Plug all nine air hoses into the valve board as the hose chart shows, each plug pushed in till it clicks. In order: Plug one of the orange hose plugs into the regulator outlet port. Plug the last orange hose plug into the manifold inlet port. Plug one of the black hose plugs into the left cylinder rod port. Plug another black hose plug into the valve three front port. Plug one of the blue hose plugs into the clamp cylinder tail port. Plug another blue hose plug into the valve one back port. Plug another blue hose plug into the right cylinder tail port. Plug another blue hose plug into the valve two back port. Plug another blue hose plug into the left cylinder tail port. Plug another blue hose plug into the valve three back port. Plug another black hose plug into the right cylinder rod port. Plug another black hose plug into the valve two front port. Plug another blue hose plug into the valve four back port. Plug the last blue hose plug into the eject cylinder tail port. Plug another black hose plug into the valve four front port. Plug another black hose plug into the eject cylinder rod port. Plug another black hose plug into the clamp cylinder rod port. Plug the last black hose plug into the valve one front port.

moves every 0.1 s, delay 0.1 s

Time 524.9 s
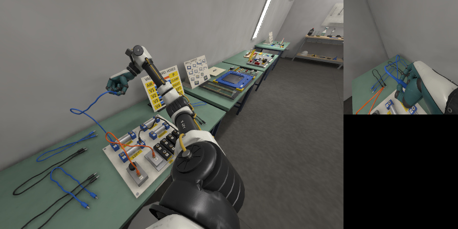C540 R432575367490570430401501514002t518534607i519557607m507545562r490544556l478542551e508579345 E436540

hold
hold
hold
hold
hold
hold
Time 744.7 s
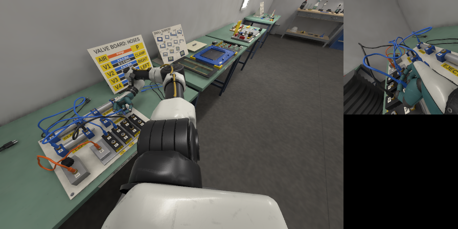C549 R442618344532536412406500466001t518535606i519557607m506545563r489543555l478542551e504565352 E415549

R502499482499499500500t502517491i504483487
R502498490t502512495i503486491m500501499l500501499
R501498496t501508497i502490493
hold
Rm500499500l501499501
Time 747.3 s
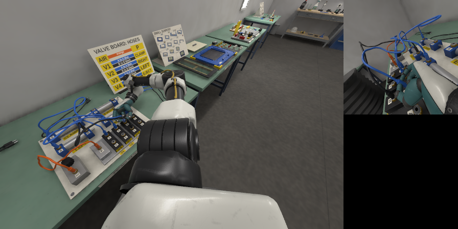C549 R442623338534535412407500464002t518535606i519557608m506545563r489543555l478542551e505571351 E415549

Rt500508497i502489493m500500499
R500498500t500511495i502487491
Rt500508497i501489493
Rt501508497i502489492
Rm500500501
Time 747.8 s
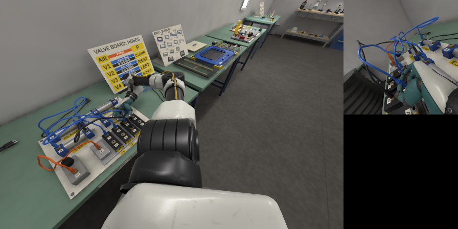C549 R441623340534534412407500464002t517535606i519557608m506545562r489543555l478542551e504572351 E415549

Rt501510496i503488491
Rt501509496i503489492
hold
hold
Rt501511496
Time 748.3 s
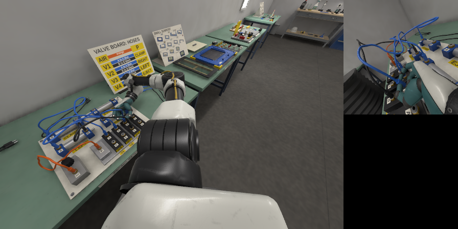C549 R441623340534534412407500464002t518534606i525556607m506545563r489543555l478542551e504572351 E415549

Rt503509497i495491494
Rt503509496
R500497501
R499498504t504511495i500487491
R498498505i501488492
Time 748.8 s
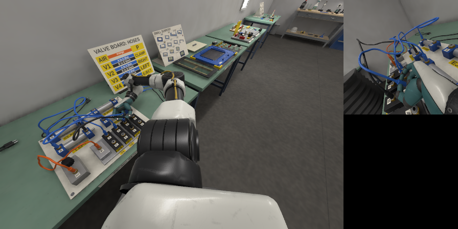C549 R441623340534535412407500464002t517534606i520557608m506545563r489543555l478542551e504572351 E415549

R499498505t502509496i501490493
R499497504
R499498503
R500498499
R501497495
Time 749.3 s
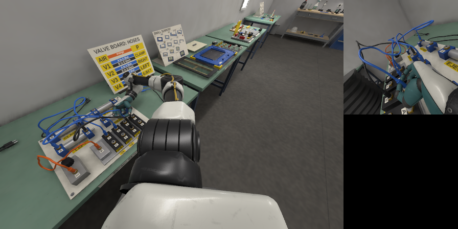C549 R440622343534534412407500464002t519534606i519557607m506545563r489543555l478542551e502575350 E415549

hold
hold
hold
R501496498
R501494499
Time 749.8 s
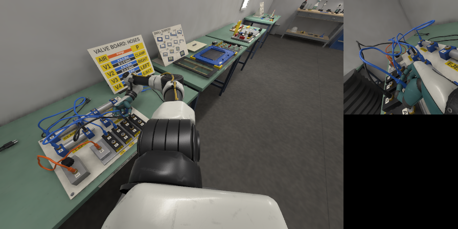C549 R440622342534534412407500464002t519534606i519557607m506545563r489543555l478542551e503574350 E415549

R501493499
R501493498
R500495498
hold
hold
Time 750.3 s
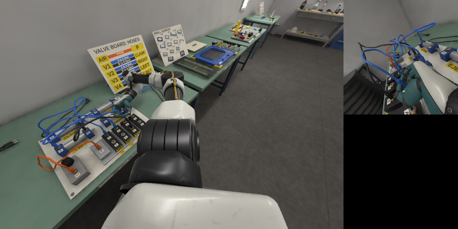C549 R440620342534535412407500464002t519534606i519557607m506545563r489543555l478542551e503571351 E415549

hold
R501500494
R502501489
R502501486
R501501487
R501503492
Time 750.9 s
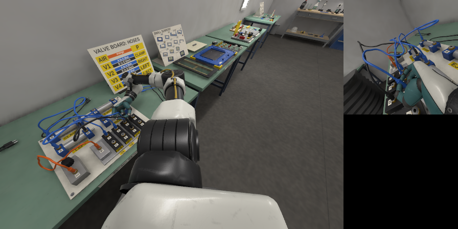C549 R441621339534534412407500464002t519534606i519557607m506545563r489543555l478542551e504570351 E415549

R501505496
R500505499t500509496
R500504501
R501502501t499510496i502489493
R501501501
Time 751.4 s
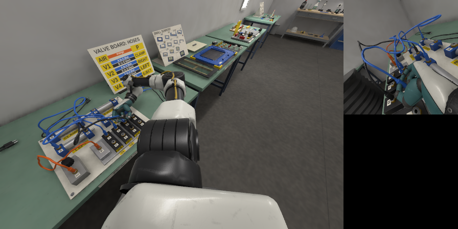C549 R441624338534534412407500464002t519534606i519557607m506545563r489543555l478542551e505572351 E415549

R501500503t500513494i503487491
R500499504t500515493i503485490
R500499506t501517491i504483488
R499498506t500514493i503485489
R498498506t501516492i504483487
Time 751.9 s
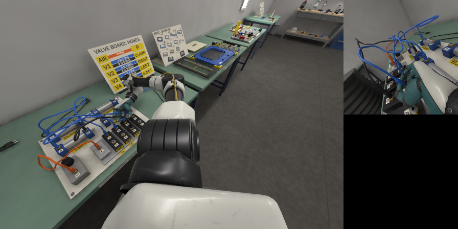C549 R441624340534535412407500464001t519535606i519557608m506545563r489543555l478542551e504574350 E415549

R498499506t501518490i504481485
R499499503t502520488i505479482
R501500499
hold
hold
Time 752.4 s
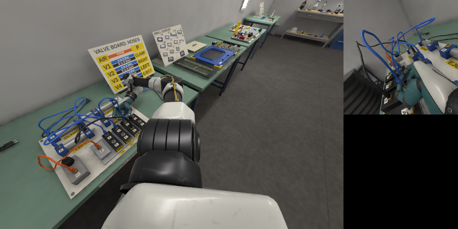C549 R440624342534534412407500464001t519535606i519558608m506545563r489543555l478542551e503576350 E415549

R501499499
hold
hold
R502502500508500502500
R504505499514500505500
